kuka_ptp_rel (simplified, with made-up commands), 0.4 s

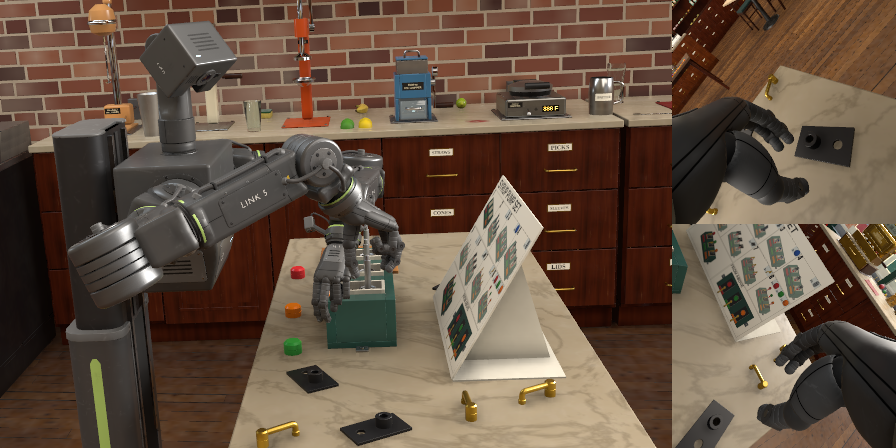R joints 67 96 -43 125 106 -71 1, 392 -333 1053, 0 0 -100, 85 52 0, 41, tips 13 12 105, 20 66 106, 5 66 105, -8 34 55, -18 32 50. L joints 83 15 -87 114 91 -57 -10, 314 -119 909, -1 1 -100, 31 95 0, 37, tips 12 -15 105, 20 -64 106, 6 -64 105, -9 -34 55, -18 -33 50. Torso joints 647. Base. Camera 393 -1601 1448, -4 97 -25, 100 3 -5

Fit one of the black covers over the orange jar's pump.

R: PTP_REL {A1 -0.04, A2 -0.07, A3 0.00, A4 0.17, A5 -0.17, A6 0.04, A7 0.21}
R: GRIP(41.9)
L: PTP_REL {A1 -3.00, A2 -9.46, A3 -1.67, A4 -9.73, A5 4.61, A6 -1.52, A7 -14.93}
L: GRIP(36.7)
